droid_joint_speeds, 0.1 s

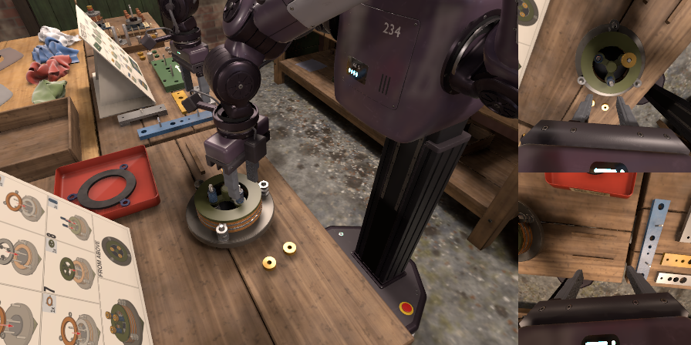R joints 147 60 -135 118 -84 25 -52, 409 -307 172, 0 1 -100, 18 -98 -1, 80. L joints 138 12 -129 109 -49 36 -58, 435 38 149, 0 -1 -100, -89 -46 0, 43. Torso joints 693. Base. Camera 574 424 537, -30 -68 -66, -90 44 -5

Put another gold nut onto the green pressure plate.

[0.00, 0.00, 0.00, -0.01, 0.00, 0.00, 0.00, 0.27, -0.08, 0.55, 0.03, 0.23, -0.37, -0.22, 1.40, 0.61, 0.000, 0.000, 0.000, 0.00]
